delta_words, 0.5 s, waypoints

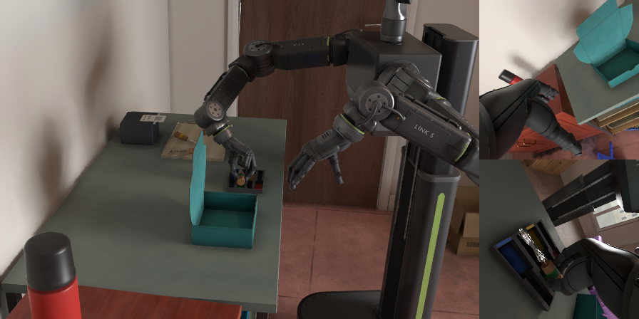R 23 753 1526, 0 94 -34, 100 -1 -2, 16, tips 13 24 104, 20 52 106, 6 53 105, -9 36 47, -18 35 43. L 167 533 1067, 0 100 0, 100 0 8, 81, tips 13 10 103, 18 -89 104, 3 -90 105, -11 -90 102, -24 -88 86. Base. Camera 787, 1 42 91, 100 -2 0

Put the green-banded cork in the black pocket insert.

R down 5 near 8 ccw 1 close 15t501509498i499495499m500496498r500499500l501499501 L right 0 B500500500
